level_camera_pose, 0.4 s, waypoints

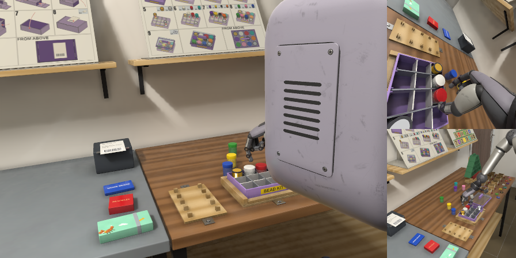R 161 301 765, 0 100 0, -88 0 47, 24, tips 12 15 104, 13 66 105, 6 37 56, -8 35 50. Base. Camera 367, -2 26 97, 100 7 0
R540575441500600500412500547024t500500500i500500500m500500500r500500500 B500500500

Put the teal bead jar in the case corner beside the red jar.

R548570477500600499431500572025t500499500i500499500m500499506r500499505
